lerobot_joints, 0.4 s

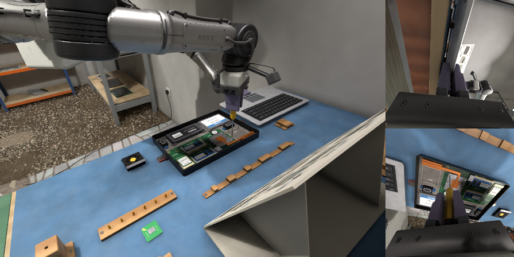R joints 88 25 -101 76 91 -78 64, 617 -134 141, 0 0 -100, -22 -98 0, 16. L joints 53 42 -94 69 -121 -37 100, 639 231 12, 75 -66 0, 0 0 100, 5. Torso joints 300. Base. Camera 659 -672 406, -26 80 -54, 96 26 -7
{"right_j1.pos": 88.5, "right_j2.pos": 24.8, "right_j3.pos": -100.7, "right_j4.pos": 76.1, "right_j5.pos": 91.3, "right_j6.pos": -78.4, "right_j7.pos": 63.9, "right_grip.pos": 17, "left_j1.pos": 53.1, "left_j2.pos": 42.1, "left_j3.pos": -94.0, "left_j4.pos": 68.8, "left_j5.pos": -120.8, "left_j6.pos": -36.5, "left_j7.pos": 100.3, "left_grip.pos": 5, "t1.pos": 299.5, "forward.pos": 0.0, "left.pos": 0.0, "turn_left.pos": 0.0}

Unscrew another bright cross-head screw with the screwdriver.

{"right_j1.pos": 88.7, "right_j2.pos": 25.1, "right_j3.pos": -101.2, "right_j4.pos": 76.7, "right_j5.pos": 91.5, "right_j6.pos": -78.3, "right_j7.pos": 120.3, "right_grip.pos": 0, "left_j1.pos": 53.1, "left_j2.pos": 42.0, "left_j3.pos": -94.0, "left_j4.pos": 68.6, "left_j5.pos": -120.8, "left_j6.pos": -36.8, "left_j7.pos": 100.2, "left_grip.pos": 0, "t1.pos": 300.1, "forward.pos": -0.1, "left.pos": 0.1, "turn_left.pos": 0.0}
